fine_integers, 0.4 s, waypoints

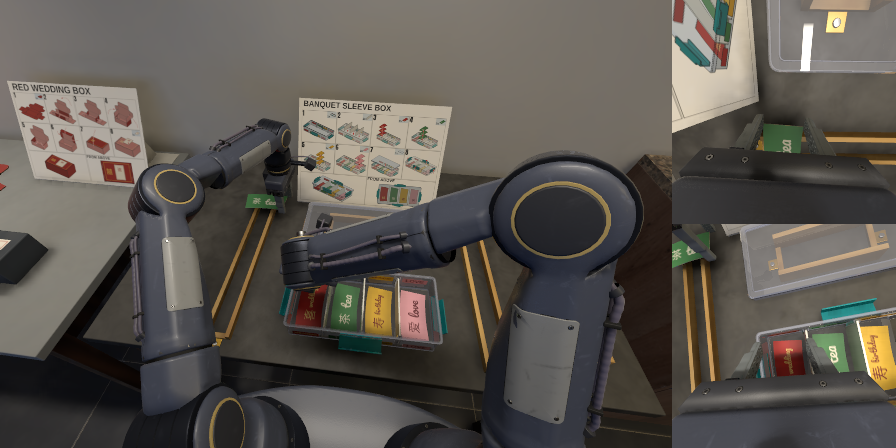R 392 106 85, 47 7 -88, -7 -99 -11, 62. L 645 243 41, 0 0 -100, -100 7 0, 58. Base. Camera 51 12 655, 65 9 -76, 13 -99 0
39188,10590,8547,-29558,1382,-7395,6232,64507,24262,4052,21457,-22925,74,5767,0,0,0

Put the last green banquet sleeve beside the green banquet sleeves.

43269,3208,9194,-29476,5122,-6472,6232,57558,17964,12308,25954,-18063,2375,5209,5,7,-1
